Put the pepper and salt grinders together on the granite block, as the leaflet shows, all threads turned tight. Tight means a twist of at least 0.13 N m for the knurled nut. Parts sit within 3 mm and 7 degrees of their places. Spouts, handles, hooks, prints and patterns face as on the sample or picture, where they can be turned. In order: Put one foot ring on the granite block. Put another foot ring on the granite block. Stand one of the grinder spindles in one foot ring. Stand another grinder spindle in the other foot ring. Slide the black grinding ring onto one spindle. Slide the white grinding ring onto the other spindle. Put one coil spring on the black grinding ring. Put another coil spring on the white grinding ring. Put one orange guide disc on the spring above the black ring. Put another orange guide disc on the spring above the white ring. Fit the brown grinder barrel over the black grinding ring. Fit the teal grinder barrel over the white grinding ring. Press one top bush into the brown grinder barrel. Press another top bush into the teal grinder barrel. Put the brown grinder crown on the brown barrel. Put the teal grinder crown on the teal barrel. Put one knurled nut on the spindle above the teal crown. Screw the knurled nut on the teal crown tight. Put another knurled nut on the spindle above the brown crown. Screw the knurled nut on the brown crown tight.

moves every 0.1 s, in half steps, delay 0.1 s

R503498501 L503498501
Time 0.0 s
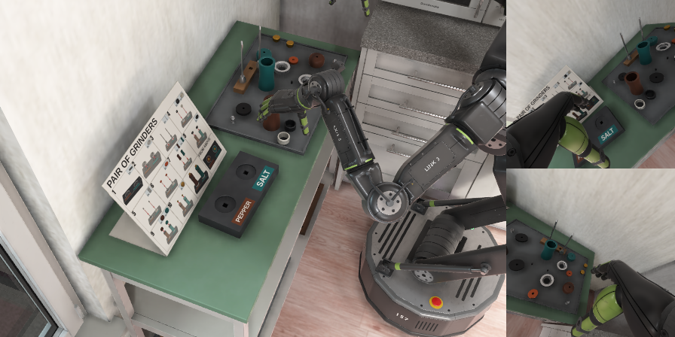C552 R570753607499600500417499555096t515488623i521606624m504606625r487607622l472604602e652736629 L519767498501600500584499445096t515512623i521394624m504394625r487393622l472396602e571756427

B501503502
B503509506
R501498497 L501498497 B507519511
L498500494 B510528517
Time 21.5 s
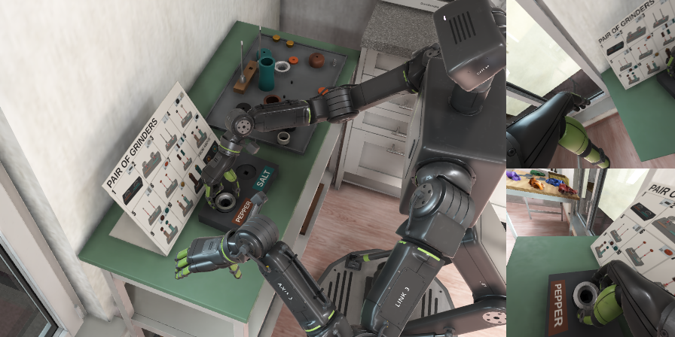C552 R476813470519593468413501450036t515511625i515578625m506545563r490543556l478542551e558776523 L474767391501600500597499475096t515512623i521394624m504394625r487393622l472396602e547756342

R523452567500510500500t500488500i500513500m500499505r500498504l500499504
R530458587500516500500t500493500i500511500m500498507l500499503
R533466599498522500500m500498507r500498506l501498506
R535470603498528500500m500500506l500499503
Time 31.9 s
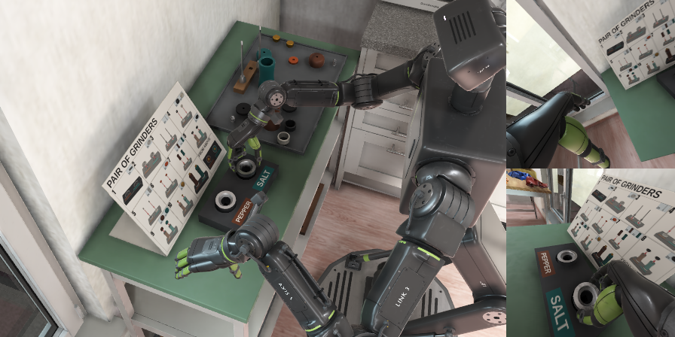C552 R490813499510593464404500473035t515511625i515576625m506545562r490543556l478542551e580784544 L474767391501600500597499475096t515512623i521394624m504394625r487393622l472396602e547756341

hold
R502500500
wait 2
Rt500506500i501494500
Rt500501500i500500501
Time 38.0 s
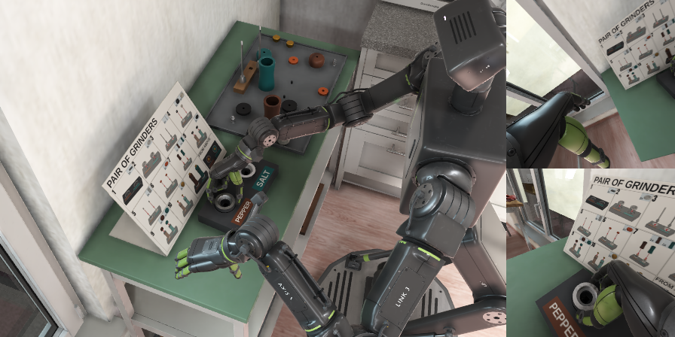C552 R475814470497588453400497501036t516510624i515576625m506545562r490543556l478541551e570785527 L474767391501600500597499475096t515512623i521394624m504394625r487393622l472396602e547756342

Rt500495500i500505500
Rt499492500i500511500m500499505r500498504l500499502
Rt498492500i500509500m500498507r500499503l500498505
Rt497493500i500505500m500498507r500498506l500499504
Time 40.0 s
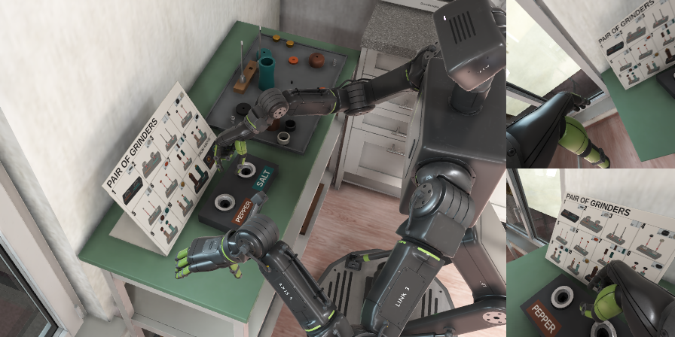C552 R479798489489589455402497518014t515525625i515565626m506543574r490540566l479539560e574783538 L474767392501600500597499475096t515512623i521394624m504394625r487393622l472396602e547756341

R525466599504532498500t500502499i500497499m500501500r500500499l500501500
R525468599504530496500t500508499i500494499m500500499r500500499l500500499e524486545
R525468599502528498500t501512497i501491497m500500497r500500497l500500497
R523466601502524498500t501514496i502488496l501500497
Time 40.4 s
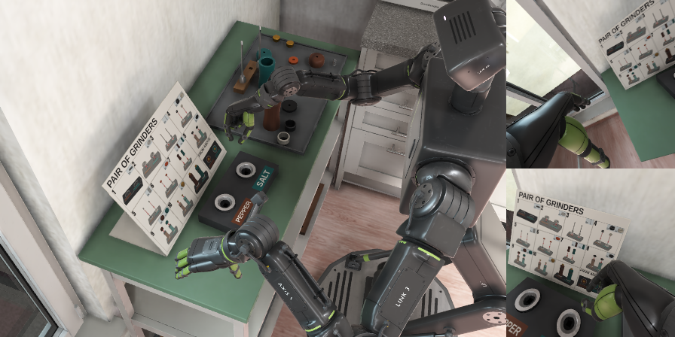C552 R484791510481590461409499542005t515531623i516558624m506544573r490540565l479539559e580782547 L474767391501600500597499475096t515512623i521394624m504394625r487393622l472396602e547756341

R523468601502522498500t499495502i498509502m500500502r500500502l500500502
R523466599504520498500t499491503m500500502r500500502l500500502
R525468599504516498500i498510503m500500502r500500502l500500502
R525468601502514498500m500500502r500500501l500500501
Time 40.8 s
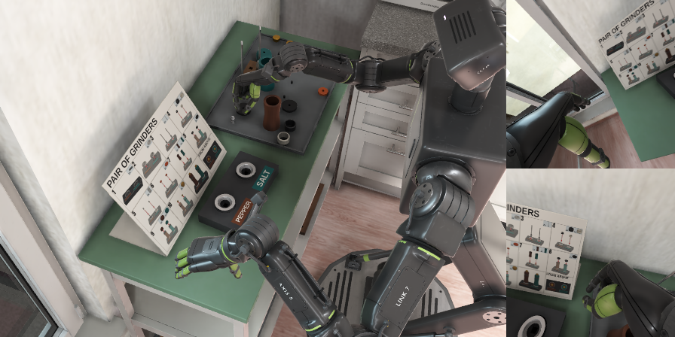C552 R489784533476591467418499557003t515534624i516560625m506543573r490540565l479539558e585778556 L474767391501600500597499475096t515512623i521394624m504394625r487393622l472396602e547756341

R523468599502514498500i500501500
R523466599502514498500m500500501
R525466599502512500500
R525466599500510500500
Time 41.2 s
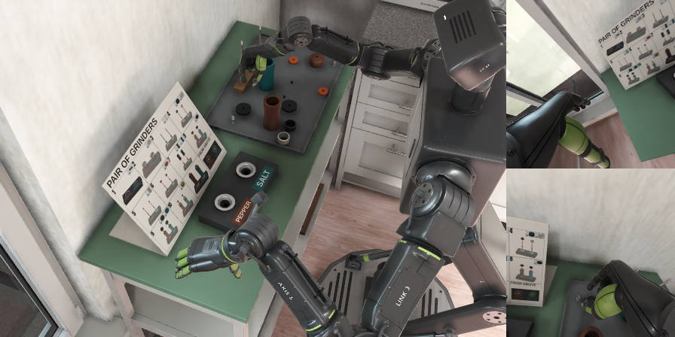C552 R494777555473592471424499565007t515531624i515563625m506543575r490540566l478539559e591772564 L474767392501600500597499475096t515512623i521394624m504394625r487393622l472396602e547756341

R525466599500508500500
R523466599502508500500
R523466599502508498500
R523466599502508500500
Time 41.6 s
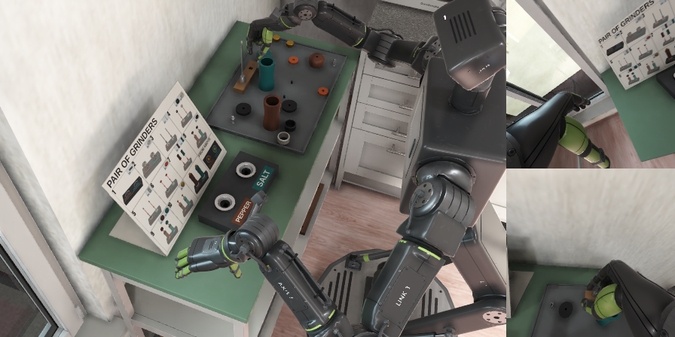C552 R499770577472592473429499570008t515530624i515563625m506543575r490540566l478539559e596766571 L474767392501600500597499475096t515512623i521394624m504394625r487393622l472396602e547756341

R525466599502506500500
R525470599502506500500
R525476599
R525490599500504500500
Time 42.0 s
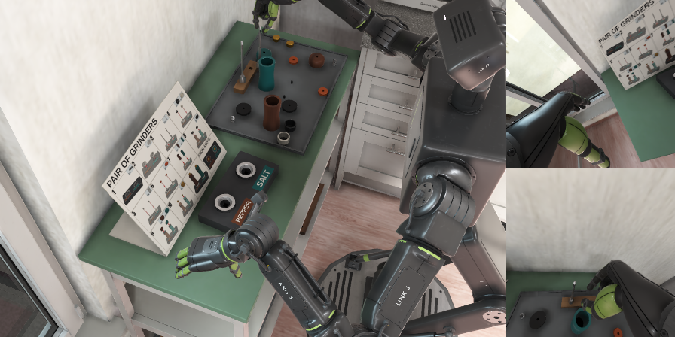C552 R504763599471592475432499574008t515530624i515563625m506543575r490540566l478539559e598759576 L474767392501600500597499475096t515512623i521394624m504394625r487393622l472396602e547756341

R522518589
R517550569
R510578540
R505598512
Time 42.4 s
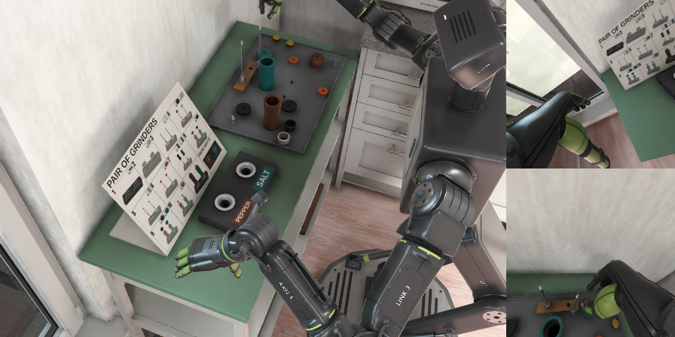C552 R508767618471592475433500575008t515530624i515563625m506543575r490540566l478539559e599755578 L474767392501600500597499475096t515512623i521394624m504394625r487393622l472396602e547756341

R502604498
R502602496
R502590498
R502576498e503522488
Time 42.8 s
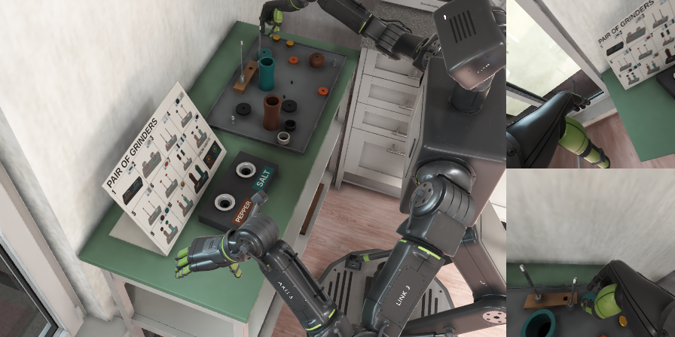C552 R508790620471592475434500575008t515530624i515563625m506543575r490540566l478539559e602764574 L474767392501600500597499475096t515512623i521394624m504394625r487393622l472396602e547756341

R502552498
R502532500
R502514498
R502506498
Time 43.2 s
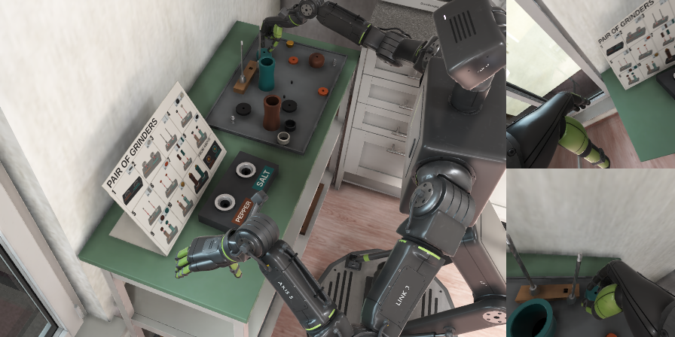C552 R509803620471592475434499575008t515530624i515563625m506543575r490540566l478539559e602767572 L474767392501600500597499475096t515512623i521394624m504394625r487393622l472396602e547756341

R502502498
hold
hold
hold
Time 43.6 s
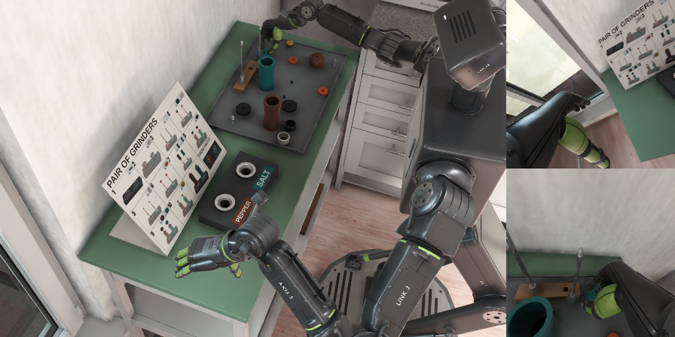C552 R509804620471592475434499575008t515530624i515563625m506543575r490540566l478539559e602768571 L474767392501600500597499475096t515512623i521394624m504394625r487393622l472396602e547756341

hold
hold
R500496498
R500496496
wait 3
R496504492500500498500
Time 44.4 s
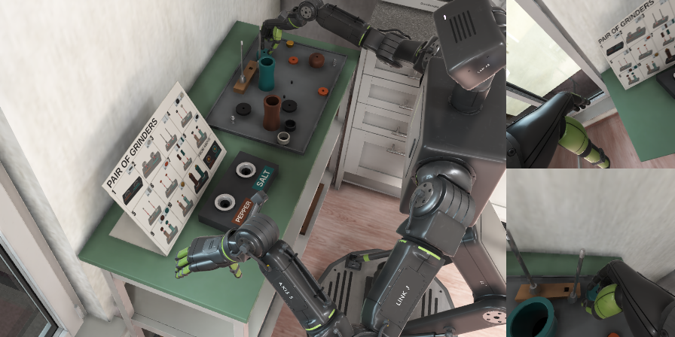C552 R508804620471592475434499575008t515530624i515563625m506543575r490540566l478539559e602768571 L474767392501600500597499475096t515512623i521394624m504394625r487393622l472396602e547756341

R487510485
R481510483
R481508483502500500500
R485506485
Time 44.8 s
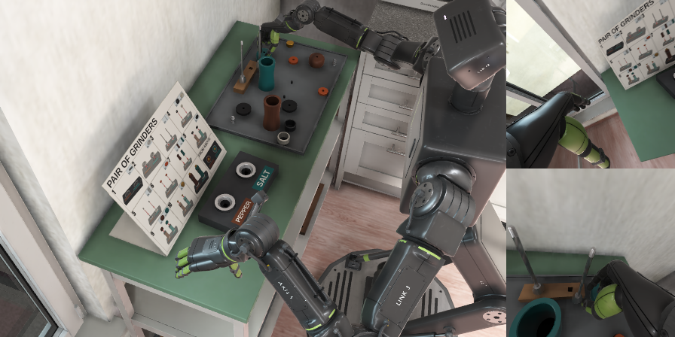C552 R506806617472593475434500575008t515530624i515563625m506543575r490540566l478539559e600769570 L474767392501600500597499475096t515512623i521394624m504394625r487393622l472396602e547756341

R491502488
R496500494
hold
hold
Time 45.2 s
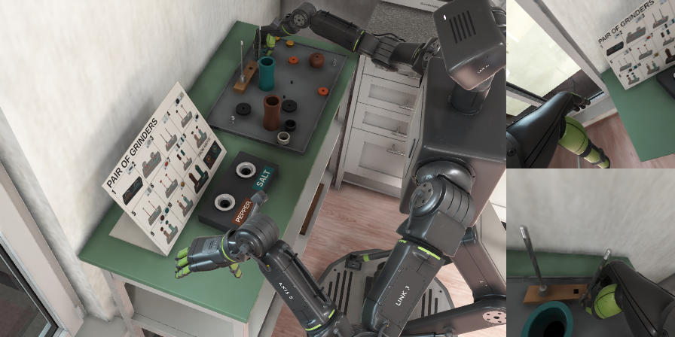C552 R503808615472593476434500575008t515530624i515563625m506543575r490540566l478539559e598770569 L474767392501600500597499475096t515512623i521394624m504394625r487393622l472396602e547756341

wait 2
R502496498t500505500i500496500
R502496496
Rt500505500i501496500
Rt500505500i501496500
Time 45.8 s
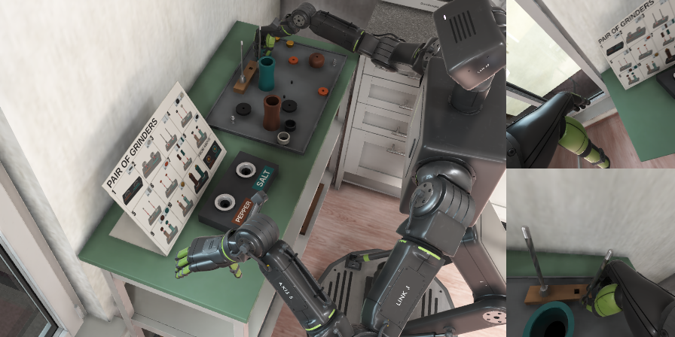C552 R503807614472593476434500575002t515535624i516559625m506543575r490540566l478539559e598770569 L474767392501600500597499475096t515512623i521394624m504394625r487393622l472396602e547756341

Rt500504500i501496500
Rt500505500i500496500
Rt500501499i500499499
Rt500505498i500495498m500500498r500500499l501500499
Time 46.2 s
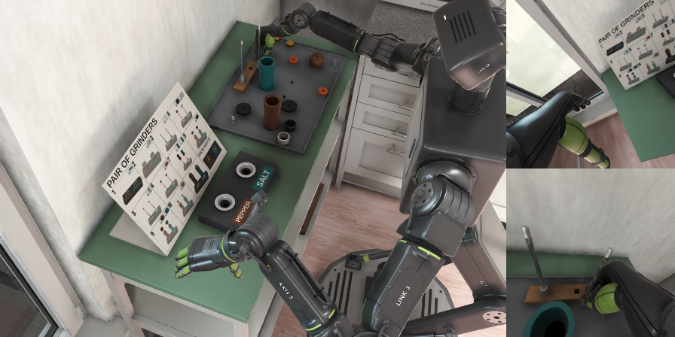C552 R503807614472593476434500575000t515538625i516557626m506543575r490540566l478539559e598770569 L474767392501600500597499475096t515512623i521394624m504394625r487393622l472396602e547756341

Rt500509497i501492497m500500497r500500497l501500497
R502496500t501509497m500500497
R502492500m500500497r500500497l501500497
R500486500m500500497r500500497
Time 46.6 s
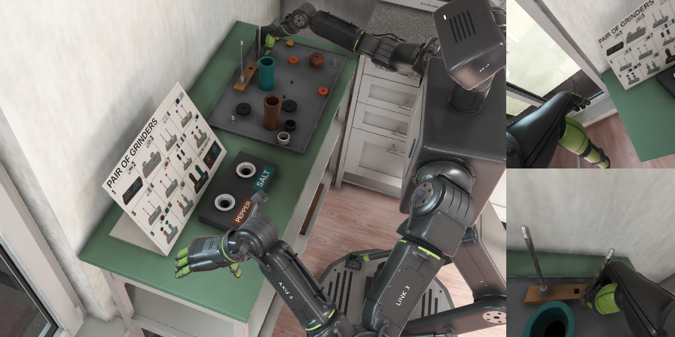C552 R503807615472593476434500575000t515539624i516556625m506544572r490540563l479539557e598770569 L474767392501600500597499475096t515512623i521394624m504394625r487393622l472396602e547756341

R500476500t501507498m500500497r500500497l500500498
R502470498m500500497r500500497l500500498
R502468498
R502472500m500500497r500501497l500501498
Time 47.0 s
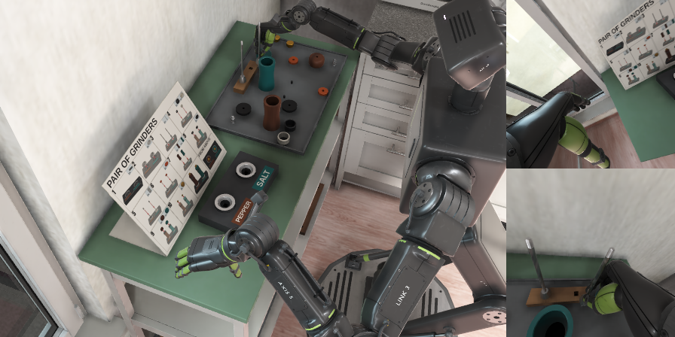C552 R503803614472593476434500575000t515539624i516556625m507544568r491540559l479539554e599769570 L474767392501600500597499475096t515512623i521394624m504394625r487393622l472396602e547756341

R502480500
R500488498m500500497l500501498
Rr499501499l500501499
hold
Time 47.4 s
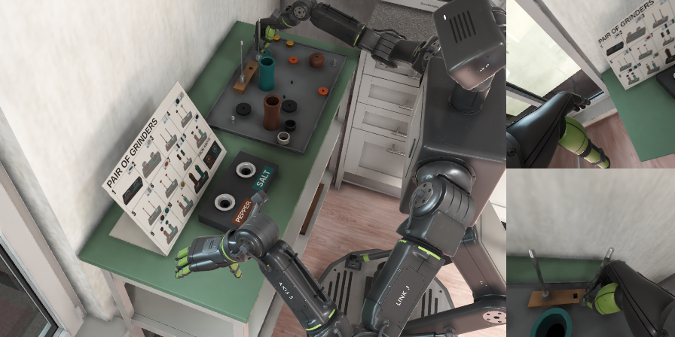C552 R503800615472593476434499575000t515539624i516556625m507544565r491541557l479541552e598767571 L474767392501600500597499475096t515512623i521394624m504394625r487393622l472396602e547756341

Rm500501498r499502499l500501499
hold
R502494500
R502478500
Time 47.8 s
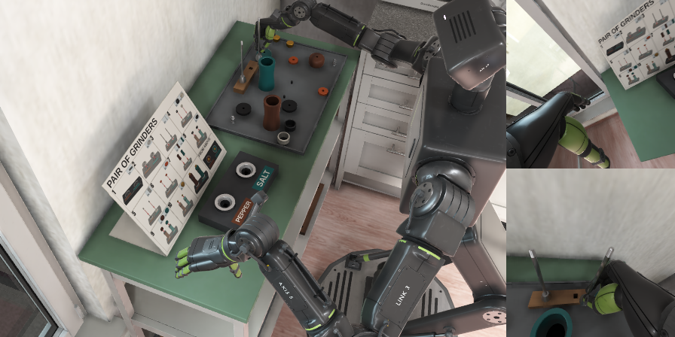C552 R503800615472593476434500575000t515539624i516556625m507545563r490542556l478542551e598767571 L474767392501600500597499475096t515512623i521394624m504394625r487393622l472396602e547756341

R502458500
R502434498
R502412498
R502398498
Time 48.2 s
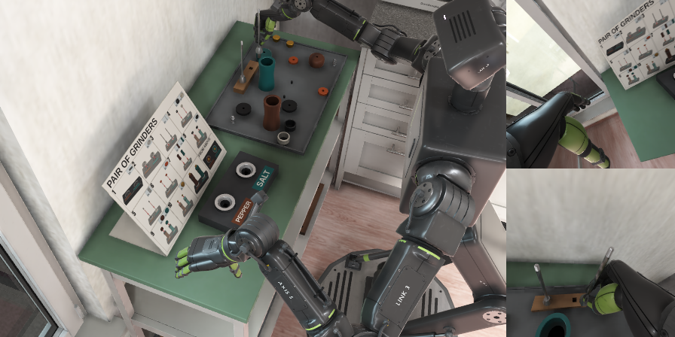C552 R503789615472593476434499575000t515539624i516556625m507545563r490542556l478542551e598765572 L474767392501600500597499475096t515512623i521394624m504394625r487393622l472396602e547756341

R500398492
R494416462498496500500
R489440428498492500500
R484472407500484500500
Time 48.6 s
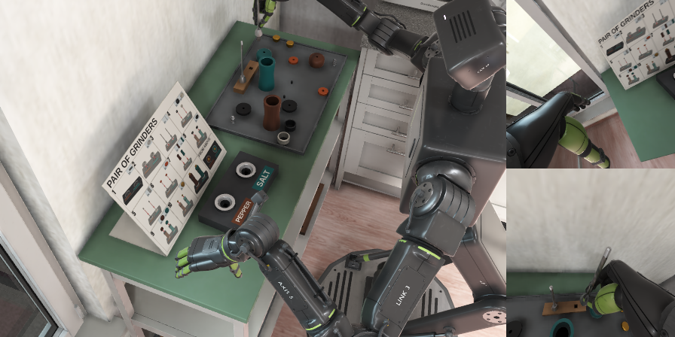C552 R502770609472593475432500574000t515539624i516556625m507545562r490542556l478542551e595758575 L474767392501600500597499476096t515512623i521394624m504394625r487393622l472396602e547756341

R483496399500478500500
R483512397500472500500
R481516397500470502500
R481520397498470502500
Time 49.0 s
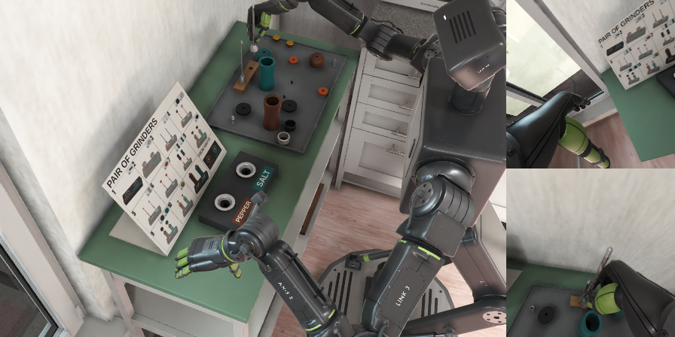C552 R497770587477593471421499561000t515539624i516556625m507545562r490542556l478542551e594762573 L474767392501600500597499476096t515512623i521394624m504394625r487393622l472396602e547756341

R481518399498470500500
R481518397500470500500
R481518399500470502500
R483518399500470500500
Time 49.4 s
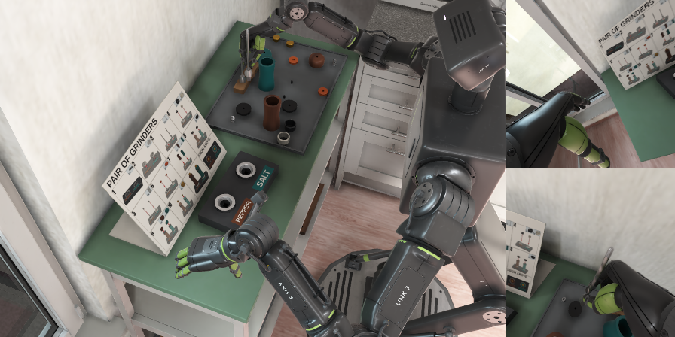C552 R493775564484593467409499541000t515539624i516556625m507545562r490542556l478542551e591767568 L474767392501600500597499475096t515512623i521394624m504394625r487393622l472396602e547756341

R483518399500470500500
R483516397498470500500
R483518397498470500500
R483518399500470502500
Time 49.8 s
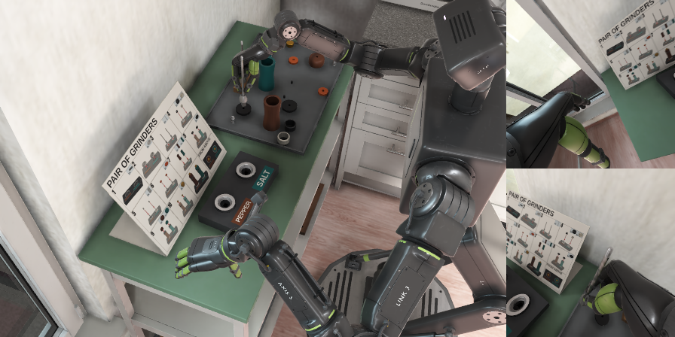C552 R489779541492593463402499519000t515539624i516556625m507545562r490542556l478542551e585771563 L474767392501600500597499475096t515512623i521394624m504394625r487393622l472396602e547756341

R483518399500472502500
R483516399500472500500
R483516397500470500500
R483518397498470500500
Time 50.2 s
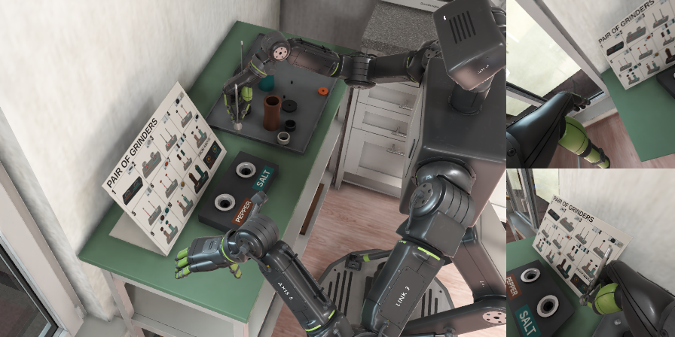C552 R485784518500593463400499497000t515539624i516556625m507545562r490542556l478542551e577774554 L474767391501600500597499475096t515512623i521394624m504394625r487393622l472396602e547756341

R483518399498472500500
R483516401500472502500
R483516401500472502500
R486516407498476500500
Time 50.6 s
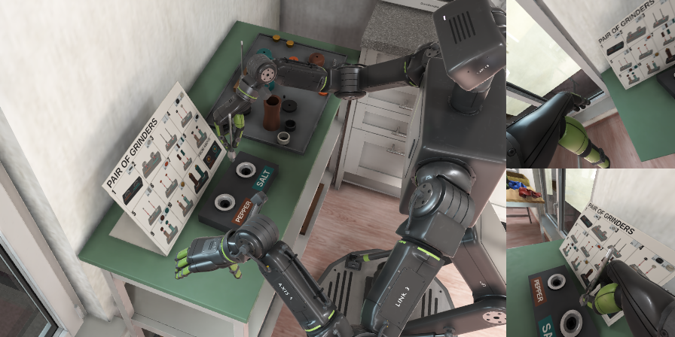C552 R481788496508593464403499475000t515539624i516556625m507545562r490542556l478542551e567775544 L474767391501600500597499475096t515512623i521394624m504394625r487393622l472396602e547756341

R488514416498480500500
R489514428500486502500
R491514440500492502500
R494514452500494500500
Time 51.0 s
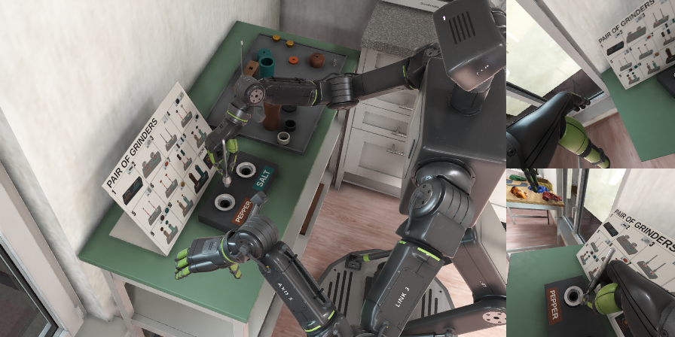C552 R478792478513593465408499462000t515539624i516556625m507545562r490542556l478542551e560774533 L474767391501600500597499476096t515512623i521394624m504394625r487393622l472396602e547756341

R494516462
R497516476
R502512490
R502508498
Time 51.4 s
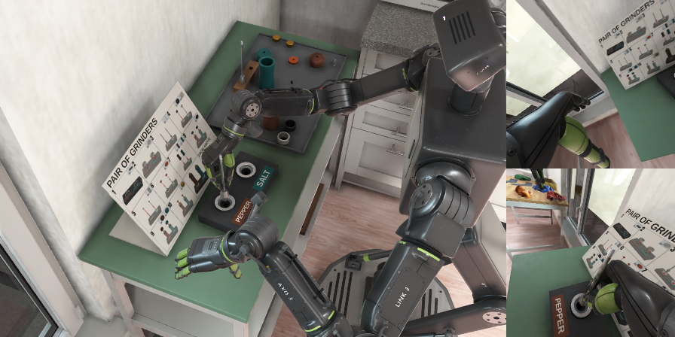C552 R476796470514593466408499460000t515539624i516556625m507545562r490542556l478542551e558774527 L474767391501600500597499475096t515512623i521394624m504394625r487393622l472396602e547756341

hold
R502500500
hold
hold
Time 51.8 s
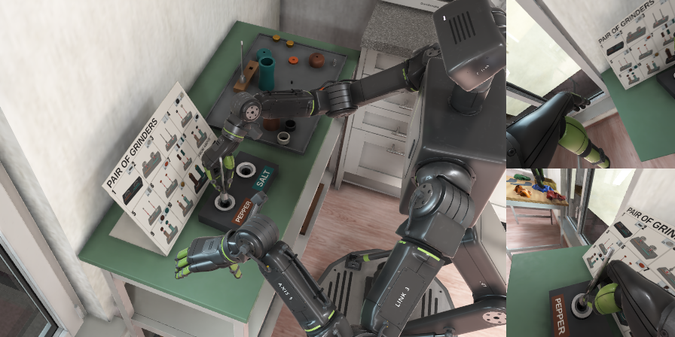C552 R476797470514593466408499460000t515539624i516556625m507545562r490542556l478542551e558774527 L474767391501600500597499475096t515512623i521394624m504394625r487393622l472396602e547756341

hold
hold
Rt502508497
R504496506
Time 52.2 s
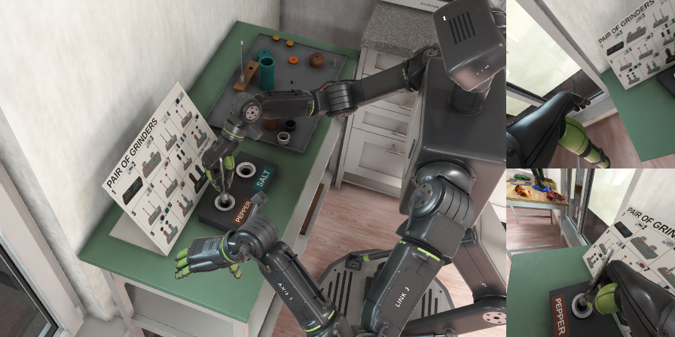C552 R476797470514593466408499460000t515539624i516556625m507545562r490542556l478542551e558775527 L474767391501600500597499475096t515512623i521394624m504394625r487393622l472396602e547756341

hold
hold
hold
R502512502498498502500
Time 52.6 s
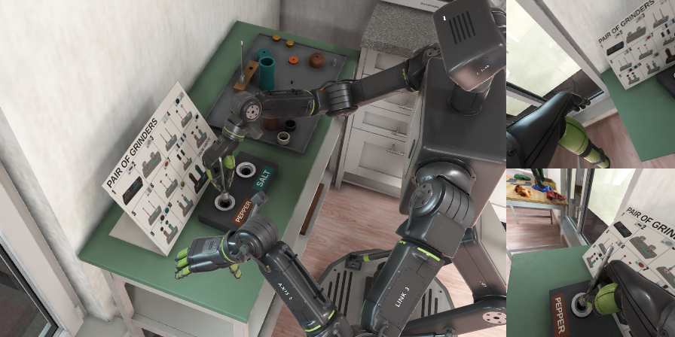C552 R476797470514593466408499460000t515539624i516556625m507545562r490542556l478542551e558775527 L474767391501600500597499475096t515512623i521394624m504394625r487393622l472396602e547756341

R502526502498494504500
R502530502
R502526500
R502524500
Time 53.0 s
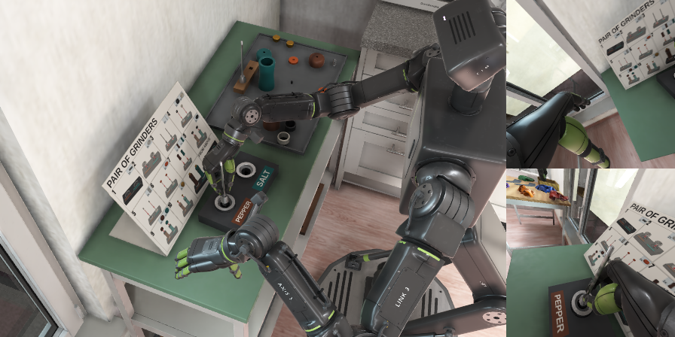C552 R476803470513593465409497458000t515539624i516556625m507545562r490542556l478542551e559776527 L474767391501600500597499475096t515512623i521394624m504394625r487393622l472396602e547756341

R502522502
R502512502
hold
hold
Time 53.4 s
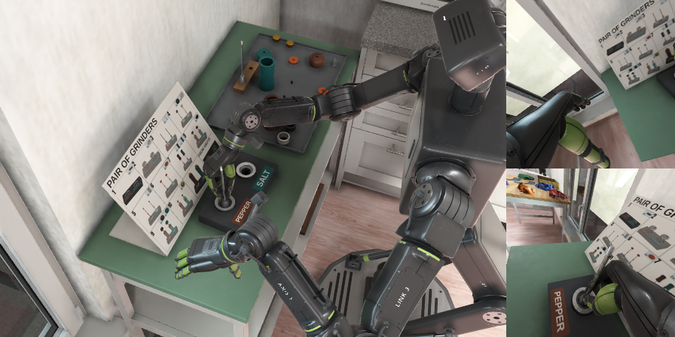C552 R476807470513593465410497458000t515539624i516556625m507545562r490542556l478542551e560778526 L474767391501600500597499475096t515512623i521394624m504394625r487393622l472396602e547756341

Rt501505498i501494498
R502496502t500502499i500498499
Rt500499500i500501500
R502492502t500497500i499504500
R502478500t500495500i499505500
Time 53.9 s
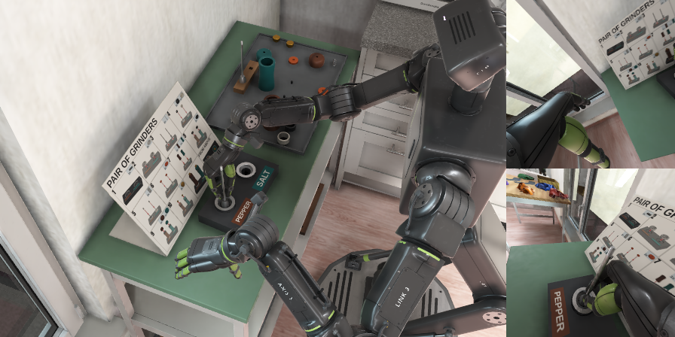C552 R476807470513593465409497458000t515537624i516557625m507545562r490542556l478542551e560777526 L474767391501600500597499475096t515512623i521394624m504394625r487393622l472396602e547756341

R502458500t500494500i499506500m500499505r500500503l500498504
R502434502m500499504r500499504l500499503
R502414502i500502500m500499507r500498507l501498506
R502400502l501500503
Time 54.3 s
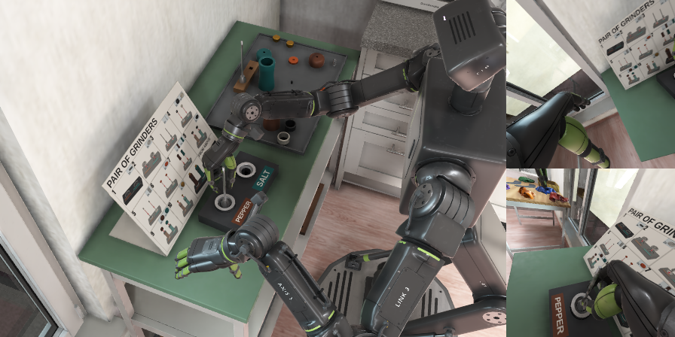C552 R476796470513593465409497458007t515531624i515563625m507544566r490542559l478540554e559775527 L474767391501600500597499475096t515512623i521394624m504394625r487393622l472396602e547756341

R502394502m499501504r500501503l500500503
R502392504m499501503r500500502l500500502
R504394510m500500502r500500502e467440522
R508408538500504500500m500500502e480442545
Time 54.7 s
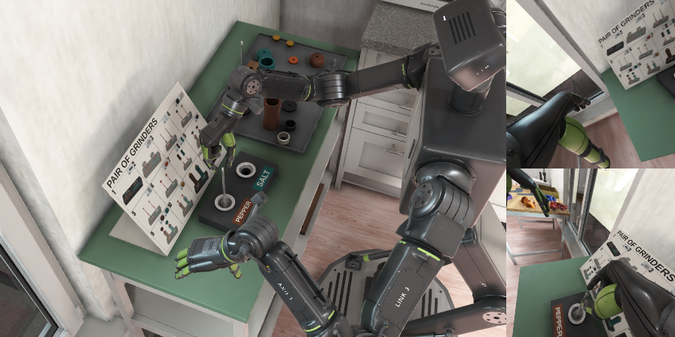C552 R476773470513593465409497458008t515531624i516564625m506544572r490541564l478540558e552767528 L474767391501600500597499475096t515512623i521394624m504394625r487393622l472396602e547756341

R511428570500508500500m500500502r500499501l501500501e498460552
R512450592498512498500e512484545
R513468604498516498500t500499500e522498545
R515484605500518500500
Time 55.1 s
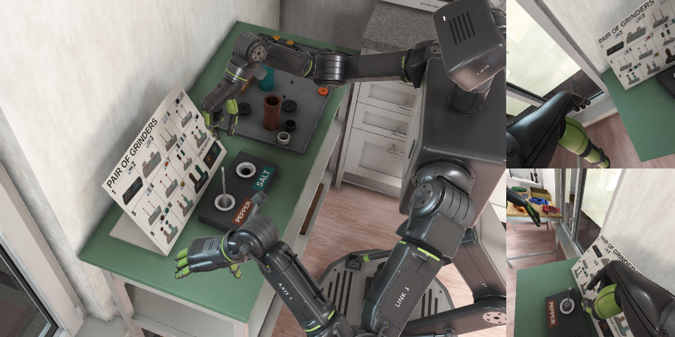C552 R478759486511593464407497465008t515531624i516564625m506544574r490540566l479540559e551758539 L474767392501600500597499475096t515512623i521394624m504394625r487393622l472396602e547756341

R515492605500518500500
R513496608500518498500
R513496608500518498500
R513498608500518500500
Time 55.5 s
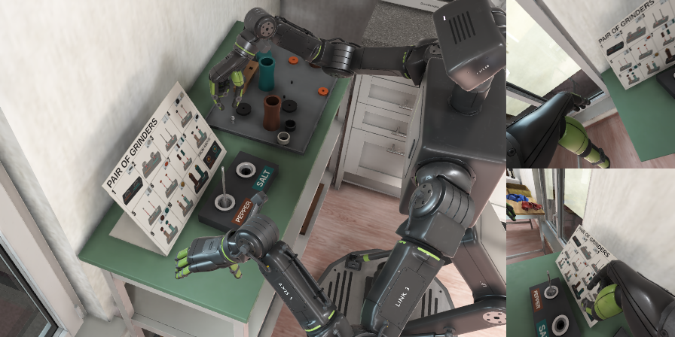C552 R480758510506592462402497478008t515530624i516564625m506544574r490540566l479540559e559759550 L474767391501600500597499475096t515512623i521394624m504394625r487393622l472396602e547756341

R513498610500518500500
R513496608500518498500
R513496608500520498500
R513498606502520500500
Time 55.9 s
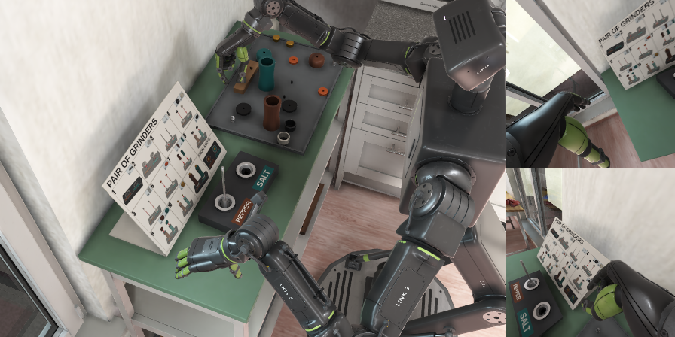C552 R483757533501592461400498492009t515530624i516564625m506544574r490540566l479540559e567758560 L474767391501600500597499475096t515512623i521394624m504394625r487393622l472396602e547756341

R515498607502518500500
R515496605500518500500
R513496606500520498500
R513496606500520498500
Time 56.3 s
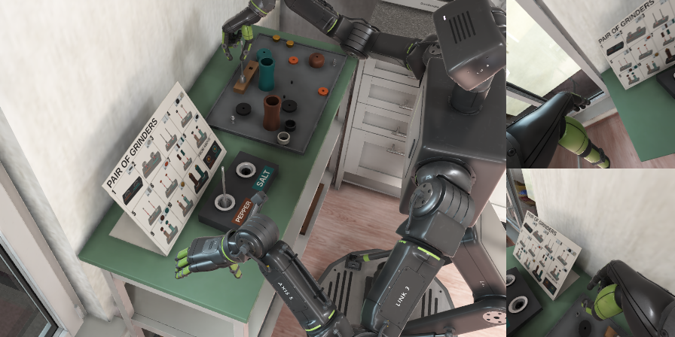C552 R485757557496592462400499507009t515530624i516564625m506544574r490540566l479540559e574755567 L474767392501600500597499476096t515512623i521394624m504394625r487393622l472396602e547756341

R515496605500518500500
R515498605502518500500
R515500605502520500500
R515510603500518500500
